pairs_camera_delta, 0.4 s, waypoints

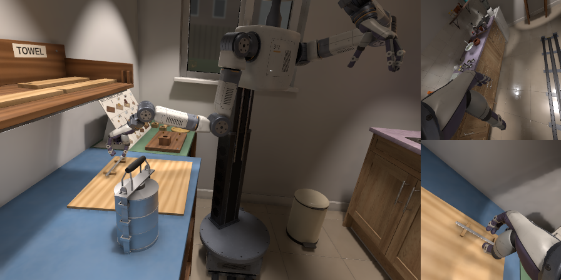R -392 56 973, -14 93 33, -99 -14 -3, 29, tips 15 25 124, 24 69 125, 7 69 125, -10 41 66, -22 39 59. L 499 -232 709, -8 94 34, -56 -32 76, 96, tips 15 12 123, 21 -106 124, 4 -106 125, -13 -107 122, -28 -104 102. Base. Camera 495, 8 -94 -34

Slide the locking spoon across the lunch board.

R: position x=-19 y=+11 z=+41 rotation rx=-0.2 ry=-0.6 rz=-1.9 grip=+1 thumb thumb_x=+0 thumb_y=+0 thumb_z=+0 index index_x=+0 index_y=+0 index_z=+0 middle middle_x=+0 middle_y=+0 middle_z=+0 ring ring_x=+0 ring_y=+0 ring_z=-1 little little_x=+0 little_y=+0 little_z=+0 | L: position x=+0 y=+0 z=+0 | base forward=+0 left=+0 turn_left=+0.1
